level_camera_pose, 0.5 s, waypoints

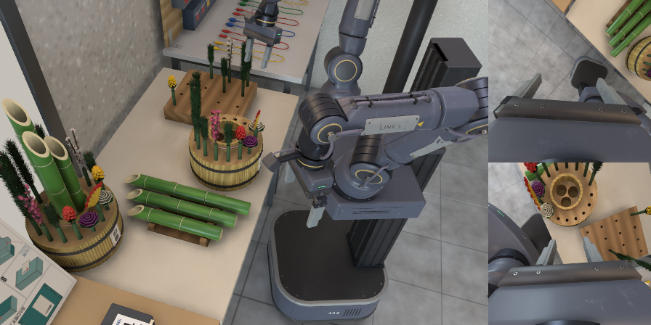R 63 797 1157, -18 95 -26, -82 0 57, 53. L 142 709 541, -3 100 -1, -31 0 95, 110. Base. Camera 1142, 2 74 67, 100 -3 0
R516699539482595474418500557053 L535677385497600499469500595110 B500500500

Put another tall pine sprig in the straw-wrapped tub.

R511700586474595483445500583053
